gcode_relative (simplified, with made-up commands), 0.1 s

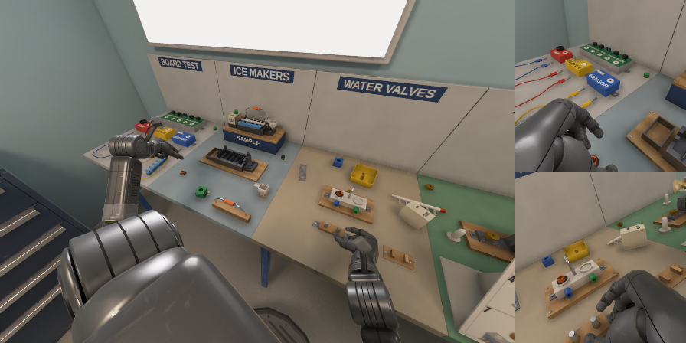R 430 47 61, 41 71 -57, 87 -50 0, 18, tips 15 23 124, 15 70 125, 6 43 75, -10 40 66, -22 39 60. L 261 691 138, 58 -10 -81, -17 -99 1, 24, tips 15 -20 125, 15 -74 126, 6 -43 74, -10 -40 66, -22 -39 59. Base. Head 42 42. Camera 69 60 571, 52 50 -69, 67 -74 -2

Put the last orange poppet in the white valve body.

T1 G91 G1 X0.0 Y0.0 Z0.0 A0.0 B0.0 C0.0 S18.8
T2 G91 G1 X-3.5 Y6.0 Z-17.6 A0.3 B0.2 C1.1 S23.7
